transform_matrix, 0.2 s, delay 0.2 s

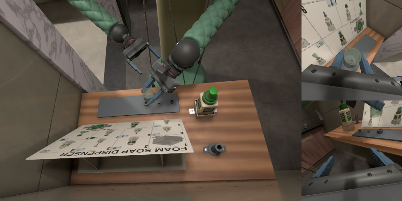R 308 -131 27, 62 73 -27, 76 -65 -1, 110. L 507 -99 112, 50 -62 -61, -78 -63 0, 45. Camera 752 8 690, -36 -15 -92, -12 99 -12
right matrix: 0.183 0.763 0.620 0.308 0.204 -0.647 0.735 -0.131 0.962 -0.008 -0.274 0.027; gripper: 0.110
left matrix: 0.383 -0.778 0.498 0.507 -0.471 -0.628 -0.619 -0.099 0.795 0.003 -0.607 0.112; gripper: 0.045

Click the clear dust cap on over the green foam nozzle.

right matrix: 0.183 0.762 0.620 0.307 0.204 -0.647 0.735 -0.131 0.962 -0.008 -0.274 0.027
left matrix: 0.443 -0.682 0.582 0.487 -0.412 -0.731 -0.544 -0.037 0.796 0.001 -0.605 0.184; gripper: 0.042
